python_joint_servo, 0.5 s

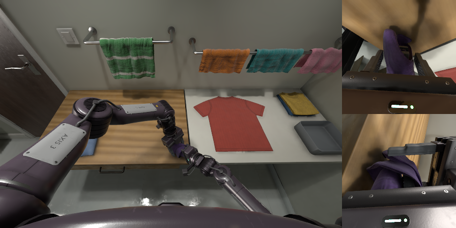R joints -8 23 -30 87 -15 0 97, 461 -35 826, 64 64 -42, 27 32 91, 15. L joints 72 2 -117 53 -52 26 12, 449 -38 827, -31 -30 -90, 71 -71 0, 68. Torso joints 850. Base. Head 0 52. Camera 131 -1 1553, 61 0 -79, 0 -100 0
right.servo_j([-0.147, 0.400, -0.528, 1.516, -0.266, 0.008, 1.701])
right.gripper.move(0.015)
left.servo_j([1.251, 0.030, -2.049, 0.927, -0.903, 0.449, 0.216])
left.gripper.move(0.068)
torso.move(0.850)
base.move(0.000, 0.000, 0.000)
head.move(0.002, 0.907)

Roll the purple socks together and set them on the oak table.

left.servo_j([1.248, 0.024, -2.051, 0.916, -0.903, 0.454, 0.214])
left.gripper.move(0.063)
head.move(0.002, 0.905)
